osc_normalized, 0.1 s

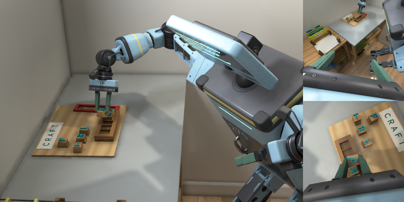R 431 -531 97, 30 33 -89, 74 -67 0, 32. L 352 310 331, 18 -76 -62, -97 -3 -24, 110. Base. Camera 1004 1005 993, -41 -78 -47, -88 48 -4

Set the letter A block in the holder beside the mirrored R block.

[-0.020, 0.015, -0.016, -0.007, -0.002, 0.048, 0.56, 0.000, 0.000, 0.000, 0.000, 0.000, 0.000, -1.00, 0.000, 0.000, 0.000]
